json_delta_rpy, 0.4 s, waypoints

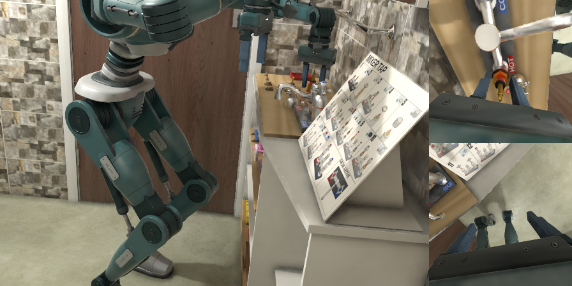R 397 -125 969, 0 0 -100, 0 -100 0, 110. L 482 234 847, 0 0 -100, -100 6 0, 40. Base. Camera 751 -1168 1204, -36 85 -38, 91 41 7

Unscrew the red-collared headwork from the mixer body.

{"right": {"position": {"x": 0.0, "y": -0.2, "z": -0.1}}, "left": {"position": {"x": 0.0, "y": -0.1, "z": -0.1}, "rotation": {"roll": 0.0, "pitch": 0.0, "yaw": -40.4}, "grip": 0.15}}
